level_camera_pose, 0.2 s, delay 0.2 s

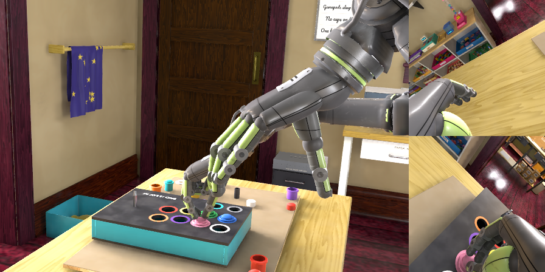R 11 372 907, 0 100 0, -99 0 16, 3, tips 15 38 125, 24 57 125, 6 54 125, -10 40 66, -21 39 60. L 85 168 501, 0 100 0, 100 0 -8, 96, tips 15 12 123, 21 -106 124, 4 -106 125, -13 -107 122, -28 -104 102. Base. Camera 461, 1 23 97, 100 -5 0
R503593477500600500401500516003t500500500i500500500m500500500r500500500l500500500 L521542375500600500600500492096t500500500i500500500m500500500r500500500l500500500 B500500500

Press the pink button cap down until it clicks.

R503599477500600500401500516000t501508498i499496499m500496498r500500499l500500499 L522542375
